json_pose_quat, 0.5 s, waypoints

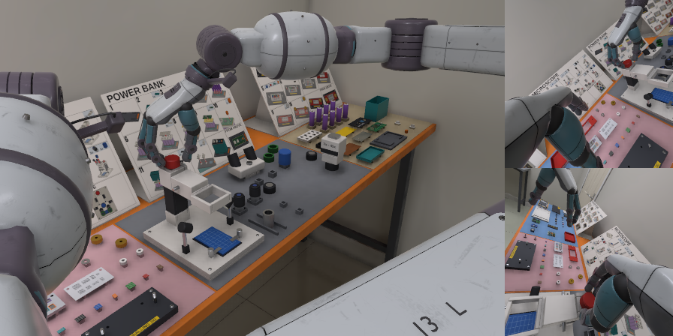R 828 129 189, 2 0 -100, 54 84 1, 36, tips 21 30 153, 30 86 154, 5 87 154. L 726 419 224, 0 0 -100, -94 34 0, 119, tips 22 14 152, 30 -130 154, 6 -130 154. Base. Camera 129 645 608, 59 -66 -47, -75 -66 -2
{"right": {"position": [0.828, 0.129, 0.189], "rotation": [0.009, 0.282, 0.959, 0.003], "gripper": 0.036, "thumb": [0.021, 0.030, 0.153], "index": [0.030, 0.086, 0.154], "middle": [0.005, 0.087, 0.154]}, "left": {"position": [0.726, 0.419, 0.224], "rotation": [0.001, 0.576, -0.817, -0.001], "gripper": 0.119, "thumb": [0.022, 0.014, 0.152], "index": [0.030, -0.130, 0.154], "middle": [0.006, -0.130, 0.154]}, "base": [0.000, 0.000, 0.000]}

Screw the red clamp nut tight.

{"right": {"position": [0.830, 0.127, 0.188], "rotation": [0.004, -0.088, 0.996, 0.001], "thumb": [0.022, 0.030, 0.153]}, "left": {"position": [0.725, 0.419, 0.224]}, "base": [-0.001, 0.000, -0.001]}
